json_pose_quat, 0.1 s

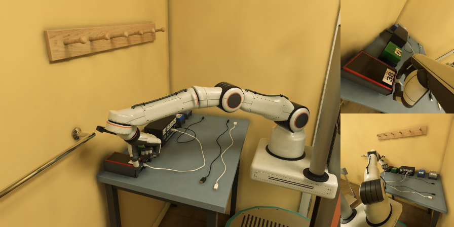R 588 401 40, 0 -2 -100, -3 -100 2, 4, tips 19 50 154, 26 85 158, 9 64 89, -15 61 80, -32 59 72. Base. Camera 70 1157 620, 42 -83 -36, -90 -45 -2
{"arm": {"position": [0.588, 0.401, 0.040], "rotation": [0.011, 1.000, -0.016, -0.002], "gripper": 0.004, "thumb": [0.019, 0.050, 0.154], "index": [0.026, 0.085, 0.158], "middle": [0.009, 0.064, 0.089], "ring": [-0.015, 0.061, 0.080], "little": [-0.032, 0.059, 0.072]}, "base": [0.000, 0.000, 0.000]}

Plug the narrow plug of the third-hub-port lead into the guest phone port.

{"arm": {"position": [0.584, 0.400, 0.049], "gripper": 0.010, "thumb": [0.023, 0.044, 0.154], "index": [0.025, 0.090, 0.156], "middle": [0.009, 0.061, 0.100], "ring": [-0.015, 0.058, 0.088], "little": [-0.031, 0.056, 0.079]}, "base": [0.000, 0.000, -0.001]}
